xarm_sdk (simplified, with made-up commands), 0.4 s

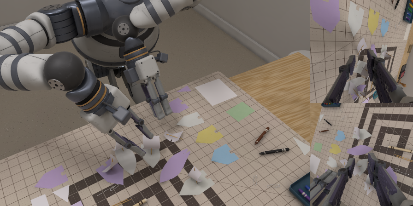R 497 -168 128, 25 48 -84, 35 -85 -39, 30. L 392 -61 76, 60 10 -79, 78 15 61, 27. Camera 864 -327 627, -63 34 -69, 47 88 0
right.set_servo_cartesian([497.3, -167.9, 127.9, -155.2, -22.3, 12.3])
right.set_gripper_position(212)
left.set_servo_cartesian([391.6, -60.9, 75.6, 142.2, 0.5, 100.3])
left.set_gripper_position(192)

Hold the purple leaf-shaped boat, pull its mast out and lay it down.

right.set_servo_cartesian([497.2, -168.1, 127.8, -155.2, -22.3, 12.3])
left.set_servo_cartesian([382.3, -62.3, 114.0, 142.2, 0.2, 100.4])
